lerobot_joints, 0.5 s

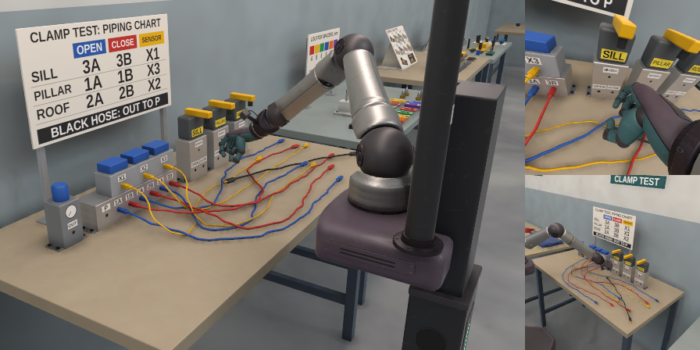R joints 55 63 28 73 43 19 -57, 658 -310 84, 25 35 -90, 92 -37 11, 12, tips 17 28 106, 18 67 108, 6 43 74, -10 40 66, -21 39 60. Torso joints 742. Base. Camera -227 1044 671, 45 -81 -37, -87 -49 2
{"j1.pos": 55.3, "j2.pos": 62.6, "j3.pos": 28.0, "j4.pos": 73.2, "j5.pos": 42.8, "j6.pos": 19.0, "j7.pos": -57.2, "grip.pos": 13, "thumb_x.pos": 17.1, "thumb_y.pos": 27.8, "thumb_z.pos": 106.5, "index_x.pos": 17.6, "index_y.pos": 66.6, "index_z.pos": 108.0, "middle_x.pos": 5.8, "middle_y.pos": 43.1, "middle_z.pos": 74.0, "ring_x.pos": -9.7, "ring_y.pos": 40.3, "ring_z.pos": 66.2, "little_x.pos": -21.1, "little_y.pos": 38.8, "little_z.pos": 59.9, "t1.pos": 742.0, "forward.pos": 0.0, "left.pos": 0.0, "turn_left.pos": 0.0}

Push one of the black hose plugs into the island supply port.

{"j1.pos": 56.5, "j2.pos": 71.5, "j3.pos": 27.2, "j4.pos": 63.3, "j5.pos": 40.3, "j6.pos": 24.5, "j7.pos": -60.4, "grip.pos": 13, "thumb_x.pos": 17.8, "thumb_y.pos": 27.8, "thumb_z.pos": 106.4, "index_x.pos": 17.5, "index_y.pos": 66.5, "index_z.pos": 107.9, "middle_x.pos": 5.7, "middle_y.pos": 43.1, "middle_z.pos": 74.0, "ring_x.pos": -9.7, "ring_y.pos": 40.4, "ring_z.pos": 66.0, "little_x.pos": -20.8, "little_y.pos": 38.7, "little_z.pos": 59.9, "t1.pos": 742.1, "forward.pos": 0.1, "left.pos": 0.0, "turn_left.pos": 0.0}
